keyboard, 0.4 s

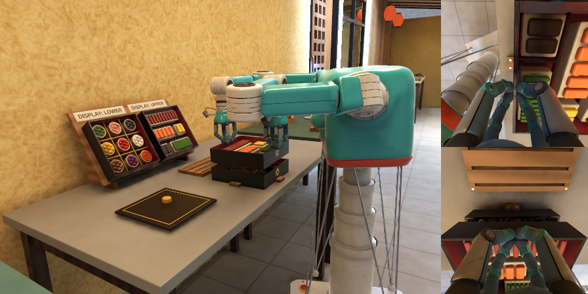R 12 282 1227, 4 100 3, 98 -5 20, 4, tips 0 -8 122, 9 0 122, 0 9 122, -9 0 122. L 186 279 1108, 4 100 2, -98 4 -21, 4, tips 0 9 122, 8 0 122, 0 -8 123, -9 0 122. Base. Camera 1188, -1 24 97, 100 4 0

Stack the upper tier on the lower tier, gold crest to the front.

R> s2 i1 l1 x4 L> a1 f1 l1 x4
